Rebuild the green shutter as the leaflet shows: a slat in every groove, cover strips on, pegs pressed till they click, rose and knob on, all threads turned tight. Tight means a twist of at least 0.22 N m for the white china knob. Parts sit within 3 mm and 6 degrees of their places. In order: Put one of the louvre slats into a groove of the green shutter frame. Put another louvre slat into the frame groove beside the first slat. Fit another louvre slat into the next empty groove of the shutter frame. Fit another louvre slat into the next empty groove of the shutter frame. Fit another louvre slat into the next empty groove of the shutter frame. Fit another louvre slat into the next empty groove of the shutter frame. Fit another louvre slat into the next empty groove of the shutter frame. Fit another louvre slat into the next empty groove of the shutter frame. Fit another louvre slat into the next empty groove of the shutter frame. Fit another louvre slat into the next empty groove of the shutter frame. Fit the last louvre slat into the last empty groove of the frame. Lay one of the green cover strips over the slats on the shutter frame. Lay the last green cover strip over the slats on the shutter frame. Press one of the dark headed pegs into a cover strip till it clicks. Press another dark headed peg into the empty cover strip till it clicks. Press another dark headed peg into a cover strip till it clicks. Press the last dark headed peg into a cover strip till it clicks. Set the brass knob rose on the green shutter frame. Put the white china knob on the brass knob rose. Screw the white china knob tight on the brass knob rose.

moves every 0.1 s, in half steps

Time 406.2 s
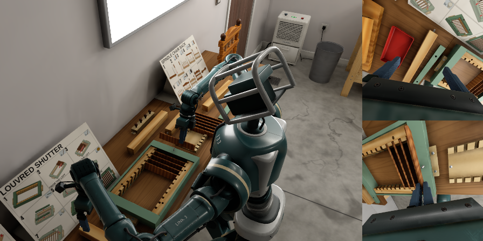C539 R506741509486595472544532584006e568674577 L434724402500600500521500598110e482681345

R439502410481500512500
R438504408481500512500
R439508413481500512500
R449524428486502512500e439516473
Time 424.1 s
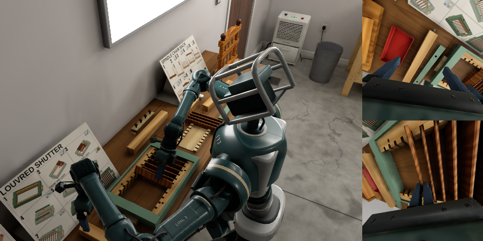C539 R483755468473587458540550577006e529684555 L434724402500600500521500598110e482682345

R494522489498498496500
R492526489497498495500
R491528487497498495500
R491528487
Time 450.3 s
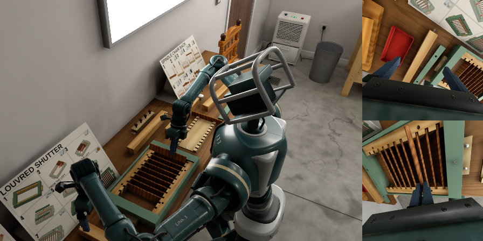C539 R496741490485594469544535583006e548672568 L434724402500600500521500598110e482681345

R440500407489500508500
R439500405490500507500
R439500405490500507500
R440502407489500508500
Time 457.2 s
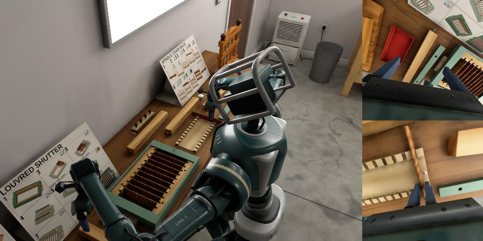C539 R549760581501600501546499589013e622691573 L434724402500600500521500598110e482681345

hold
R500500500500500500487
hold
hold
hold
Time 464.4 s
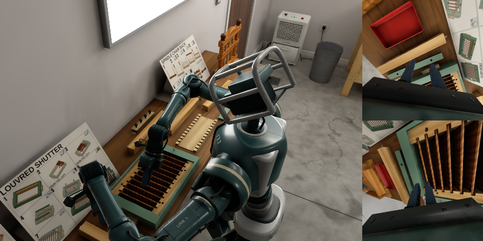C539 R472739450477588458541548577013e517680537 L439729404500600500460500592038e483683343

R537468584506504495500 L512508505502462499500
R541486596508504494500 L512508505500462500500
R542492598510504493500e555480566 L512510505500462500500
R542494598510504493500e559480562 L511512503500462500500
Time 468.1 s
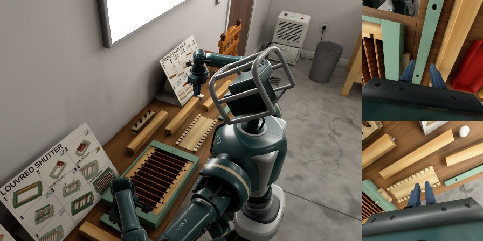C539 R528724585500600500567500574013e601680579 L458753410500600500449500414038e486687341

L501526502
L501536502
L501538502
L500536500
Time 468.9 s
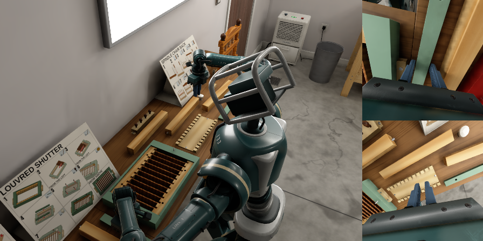C539 R528724585500600500567500574013e601680579 L458765411500600500449500414038e484689343

hold
L500500500500500500462
hold
hold
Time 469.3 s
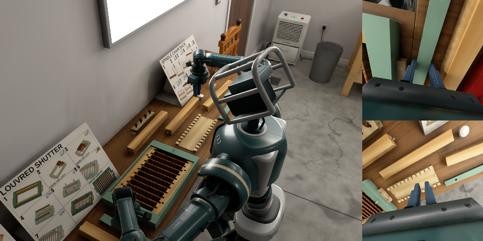C539 R528724585500600500567500574013e601680579 L458765411500600500449500414032e484689343

hold
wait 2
L500474500
L500444500
L501418502
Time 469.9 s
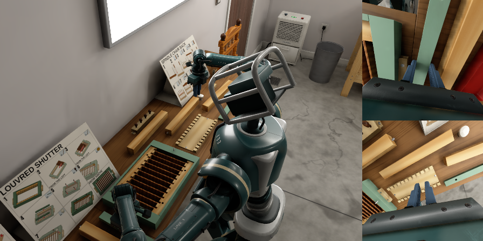C539 R528724585500600500567500574013e601680579 L458759411500600500449500414032e485688342

L501406506500502500500
L502416526500514500500
L503438548500526500500e466472534
L504468563500534500500
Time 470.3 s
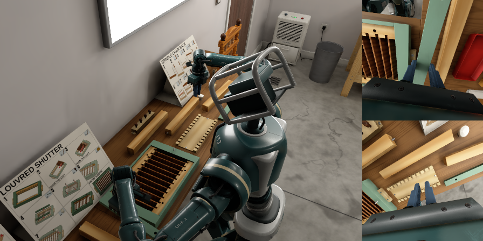C539 R528724585500600500567500574013e601680579 L458741416500600500441500419032e482684344

L505490570500536500500
L505500570502538499500
L505500570502538499500
L505500570500538500500
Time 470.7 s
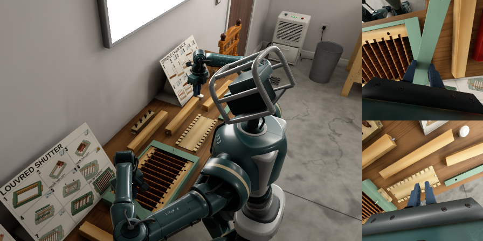C539 R528724585500600500567500574013e601679579 L459740431500600501421501439032e472681356

L505500570501538502500
L505498570503538501500e470484563
L505500570502538499500
L505498570500536500500
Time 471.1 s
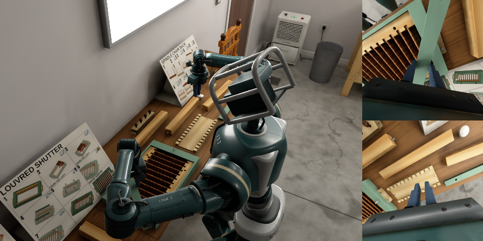C539 R528724585500600500567500574013e601680579 L460740446500600501406501465032e464678371

L507500569501536502500
L504500568503538501500
L504500568502536499500
L505498570500536500500
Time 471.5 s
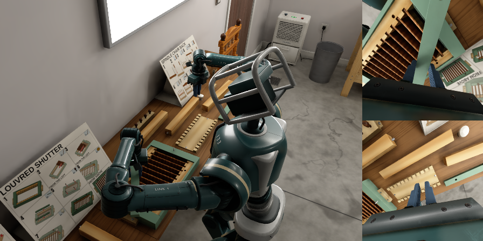C539 R528724585500600500567500574013e601680579 L461740462501600502400501493032e459677385

L507498569501538502500
L506500567503538501500
L504500568503536501500
L504498568500536500500
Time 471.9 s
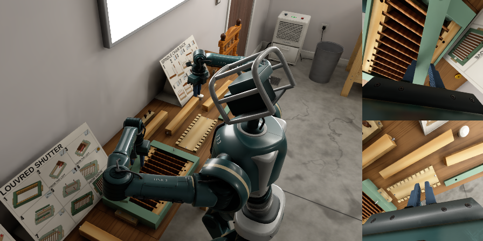C539 R528724585500600500567500574013e601680579 L461740477501600503402500521032e458678400

L506502567500536500500e504500568
L506516558501532502500e506502558
L503532546501526502500e504516543
L500542527500514500500e502524526
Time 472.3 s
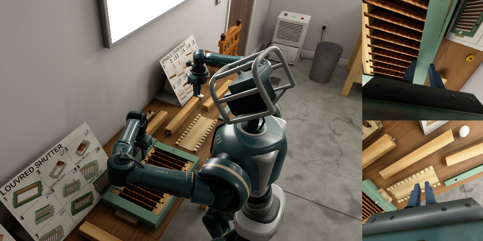C539 R528724585500600500567500574013e601680579 L462744489501600502410500544032e458680413

L498542510502504499500
L498526501
L502508499500500500500
hold
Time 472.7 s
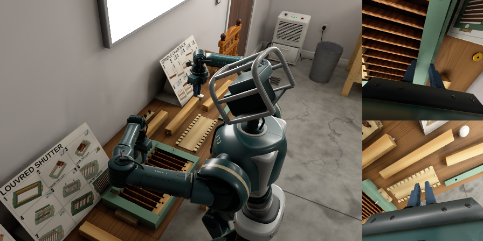C539 R528724585500600500567500574013e601680579 L462750491502600503411500546032e458683415

hold
L496508502
L493518504500502500500
L493522504
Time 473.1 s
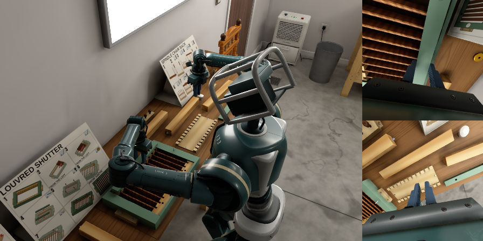C539 R528724585500600500567500574013e601680579 L462752491502600503411500547032e458684415

L495518503500502500500
L496514500
L496508497498500501500
L498506496
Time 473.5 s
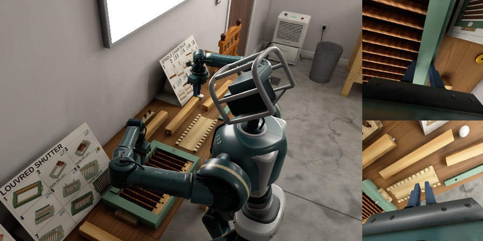C539 R528724585500600500567500574013e601680579 L461755491502600502412500547032e458686416

L500506500496500502500
L498508501
L497506504498500501500
L499504503
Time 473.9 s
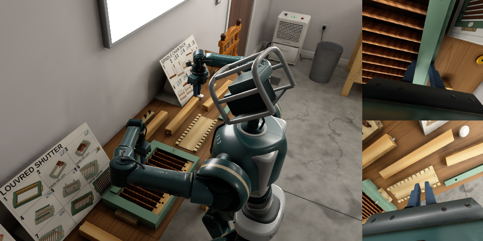C539 R528724585500600500567500574013e601680579 L460756492501600500412501547032e459686417

hold
hold
L500504500500500500511
hold
hold
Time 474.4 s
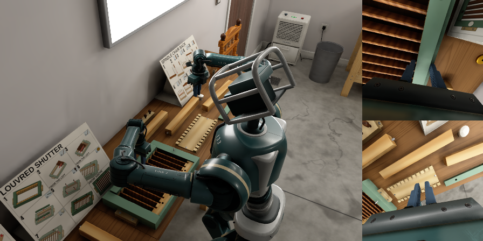C539 R528724585500600500567500574013e601680579 L460757492501600500412501547042e459687417

hold
R506502503500504500529
R516508510500512500500
R530514518500522500500
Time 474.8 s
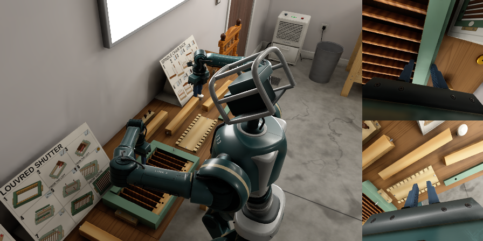C539 R529725586500600500570500571026e603681579 L460757492501600500412501547043e459687418

R542516523500530500500
R547518525500534500500 L500486500
R548520527500536500500 L500462500
R551522528500536500500 L499436498
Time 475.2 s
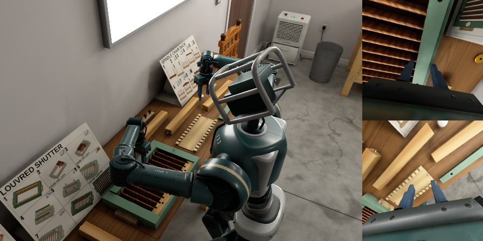C539 R539729591500600500586500552042e611685577 L460753492501600500412500547043e459685417

R551520528500536500500 L500416496500502500500
R551520528500536500500 L494420476500510500500
R549520529500536500500 L483444446500522500500
R548520527500536500500 L474468421500532500500
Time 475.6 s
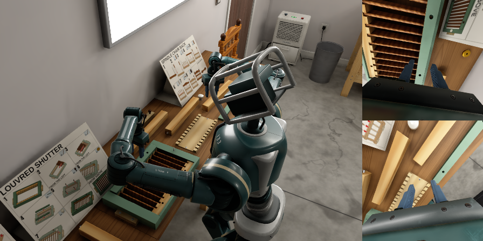C539 R550734598500600500596500526042e620689574 L459737486500600500416500554043e458677410

R550518526500538500500 L473482413500536500500
R551520528500538500500 L473486413498536501500
R549520529500536500500 L473486413498536501500e506492420
R551522528499536498500e525516483 L473488413498536501500
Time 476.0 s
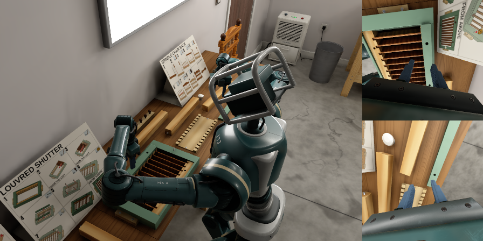C539 R560738604499600500600501498042e627692570 L453733467500600500434500575043e459676391

R551520528499536498500e523518483 L473488413499536498500
R549520529502536499500 L473488415499536498500
R551520528502536499500 L473486413498536501500
R547524525500534500500 L473486413498536501500
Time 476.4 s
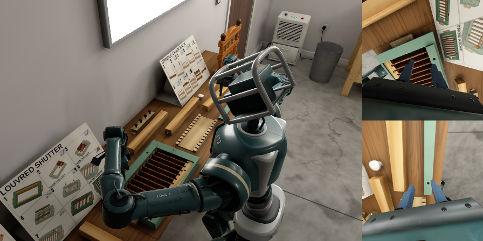C539 R571743610500600500596500471042e632695566 L447731447500600500457500590043e463677373

R544532524500532500500 L473486413498536501500
R535540520500526500500 L473488413500538500500
R517544511 L473488415500536500500
R506534503500504500500 L473488413498536501500
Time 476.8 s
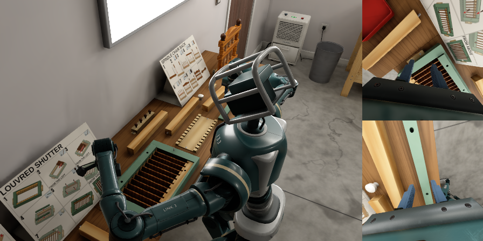C539 R578751614500600500589500454042e634696564 L442728428500600501483499599043e471680358

R502516499 L473486413498536501500
R500502500 L474486416498536501500
L476488420498534501500
L479490430499528498500
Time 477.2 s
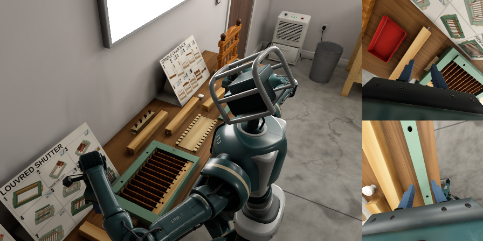C539 R579753614500600500589500454042e634696564 L436725410499600500510500600043e479682348

L482492448499522498500
L489496470498514501500
L496498488
hold
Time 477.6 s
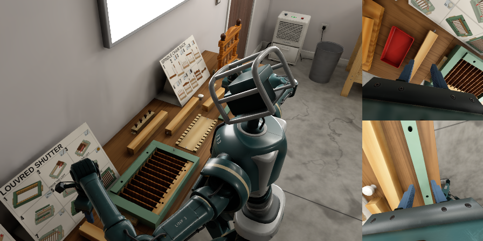C539 R579753614500600500589500454042e634696564 L434724402500600500521500598043e481683345

L500500500500500500500
hold
hold
R499520498e503508496
R501538497
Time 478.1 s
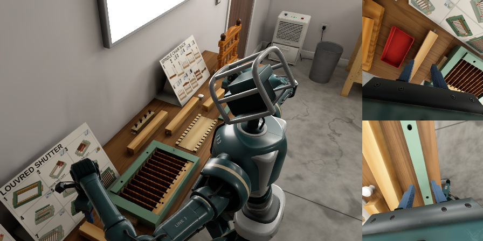C539 R578756614500600500589500454042e634697564 L434724402500600500521500598043e481683345

R502542499
R500540500
R500536500
R500530500
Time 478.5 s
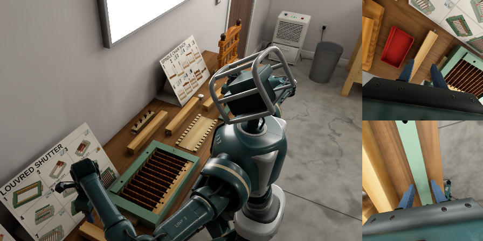C539 R579764614500600500589500454042e634696565 L434724402500600500521500598043e481683345

R500518500
hold
hold
R500498500500500500460
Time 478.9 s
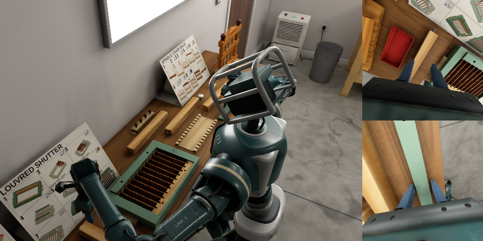C539 R579765614500600500589500454041e633696565 L434724402500600500521500598043e481683345

R500500500500500500460
R500500500500500500463
hold
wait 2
R500474500
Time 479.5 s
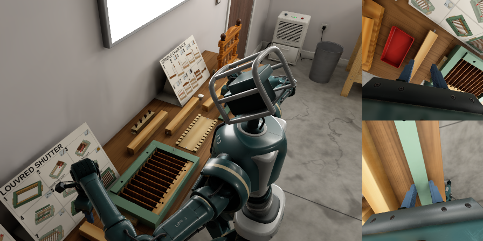C539 R579765614500600500589500454032e633696565 L434724402500600500521500598043e481683345

R499446498
R499420498e504508495
R496406493e503510496
R482412471
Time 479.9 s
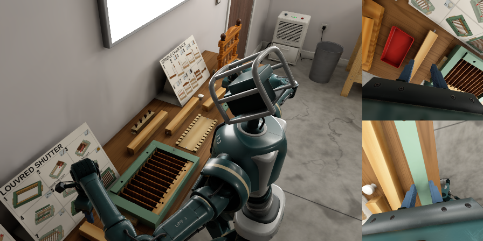C539 R579752614500600500589500454032e635697564 L434724402500600500521500598043e481683345

R470432446
R458462425
R448488410
R446500406e496504502
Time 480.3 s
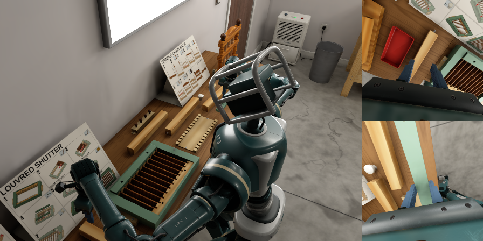C539 R570740598500600500589500454032e635697563 L434724402500600500521500598043e481683345

R444502405
R444502405
R445502403
R446500404496500502500
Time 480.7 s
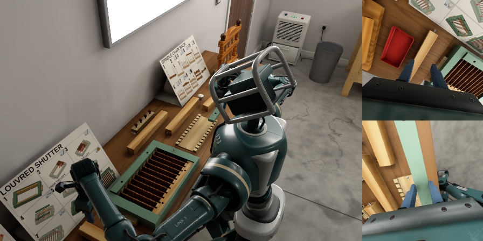C539 R559740577500600501589500454032e632695566 L434724402500600500521500598043e482683345

R445500403
R446502404
R446502404
R446500404
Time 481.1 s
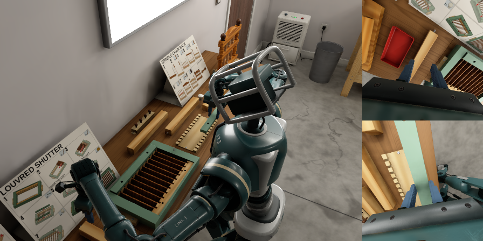C539 R548740556500600500589500454032e620689573 L434724402500600500521500598043e482683345

R445500403
R446500404e391454532
R446500404e376446522
R444500405
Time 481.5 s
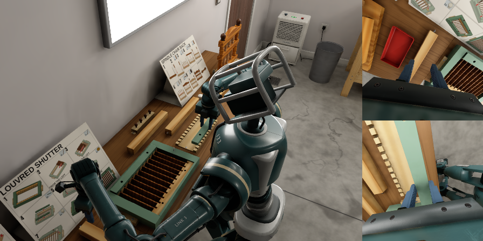C539 R536740535500600500589500454032e596679580 L434724402500600500521500598043e481683345

R444500405
R446500404
R445500403496500502500e365466471
R442500402e367470457
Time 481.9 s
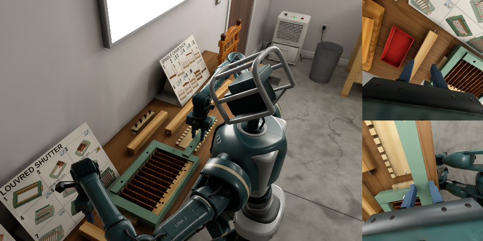C539 R525740515500600499589500454032e566671576 L434724402500600500521500598043e481683345

R443500404e375476446
R446500404
R446500404
R443498404
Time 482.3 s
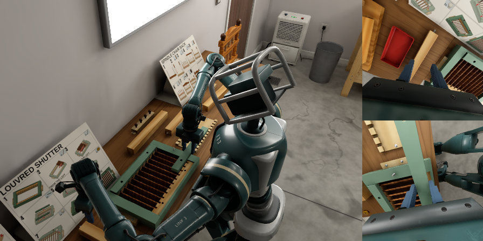C539 R514740494499600499589500454032e540667562 L434724402500600500521500598043e481683345

R444500405
R446500404
R446500404498500501500e433498411
R447500408
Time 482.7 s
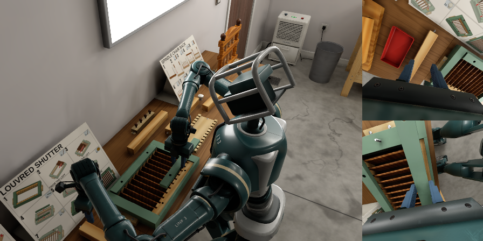C539 R502740473499600499589500454032e523668543 L434724402500600500521500598043e481683345

R448506414
R460524433
R472542456
R485548481
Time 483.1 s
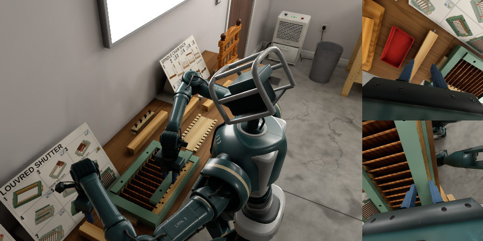C539 R495744458499600499589500454032e515672528 L434724402500600500521500598043e481683345

R495544496
R498526501
R500508500
R500500500
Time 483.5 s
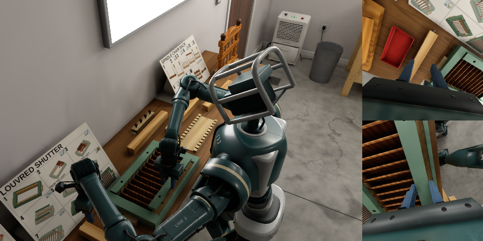C539 R494751457499600498589500454032e514675526 L434724402500600500521500598043e481683345

hold
R500500500
R507504496
R513510495
R512512496
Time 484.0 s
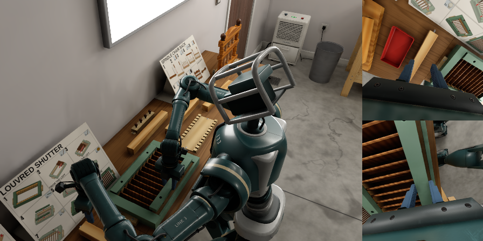C539 R495753456499600498589500454032e514675526 L434724402500600500521500598043e481683345

R508512498
R504510500502500499500
R504508503
R501506502502500499500
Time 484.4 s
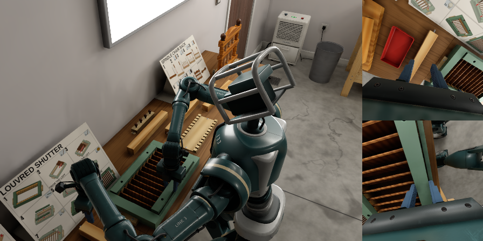C539 R496755456499600499589500454032e513676525 L434724402500600500521500598043e481683345

R500506500504500498500
R502506499
R501506497
hold
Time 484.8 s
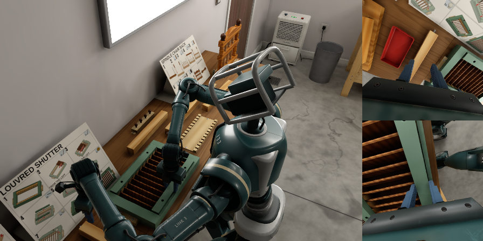C539 R497756456500600501589500454032e513677524 L434724402500600500521500598043e481683345

R500500500
hold
hold
R500500500502500499511
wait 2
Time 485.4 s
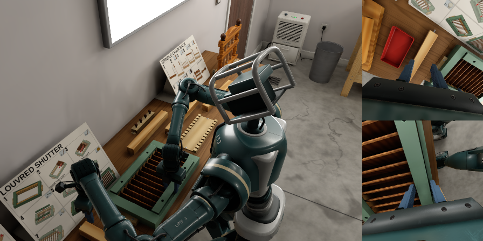C539 R497756456500600501589500454043e513677524 L434724402500600500521500598043e481683345

hold
R500486500
R500462500
R493450517500494500485
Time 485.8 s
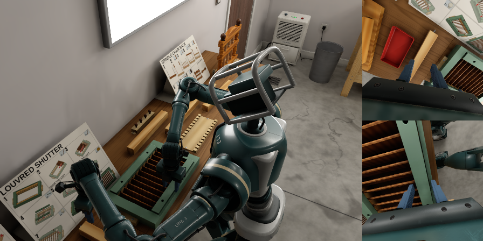C539 R496752456500600501589500454043e513675524 L434724402500600500521500598043e481683345

R482456548503482501500
R470470572505470502500
R465488584505466502500
R463498589507464501500
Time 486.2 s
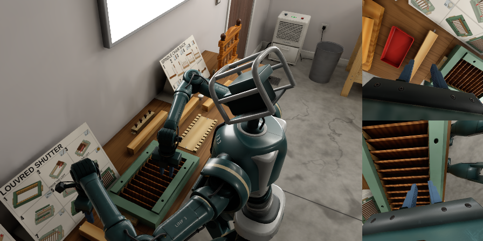C539 R491746469499600504596503471028e518672534 L434724402500600500521500598043e481683345

R463500589508462503500
R462500587506462503500
R461500590506462503500
R461500590507462501500
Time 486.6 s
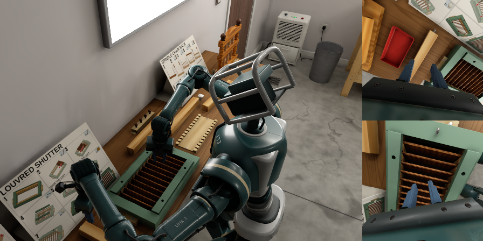C539 R482746489495600508600505500028e524672546 L434724402500600500521500598043e481683345

R462500587507464501500e527496535
R462500587508462503500
R461500590508462503500
R460500588508462503500
